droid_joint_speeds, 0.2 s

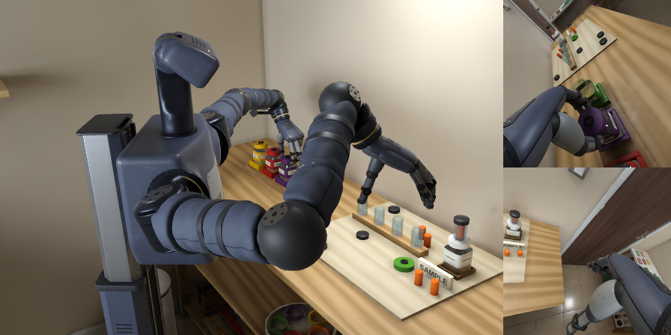R joints 110 45 -76 116 -100 97 -111, 487 -148 389, 0 0 -100, 100 0 0, 96, tips 15 -12 123, 21 106 124, 4 106 125, -13 107 122, -28 104 102. L joints 99 87 -139 25 159 -95 -124, 259 744 116, 0 0 -100, -58 82 0, 49, tips 20 -14 125, 23 -79 125, 5 -77 125, -10 -43 56, -22 -42 51. Torso joints 671. Base. Camera 323 -1098 857, -10 92 -39, 99 9 -5

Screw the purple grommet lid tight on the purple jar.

[0.00, -0.01, 0.00, -0.01, 0.00, 0.00, 0.00, 0.00, 0.000, 0.000, 0.000, 0.000, 0.000, 0.000, 0.000, 0.000, 0.000, 0.000, 0.000, 0.000, 0.000, 0.000, 0.000, 0.02, 0.00, 0.01, 0.01, -0.02, 0.00, 0.01, 0.44, -0.001, 0.018, 0.001, 0.000, -0.019, 0.000, -0.001, -0.020, 0.001, 0.000, 0.000, 0.000, 0.000, 0.000, 0.000, 0.000, 0.000, 0.000, 0.00]
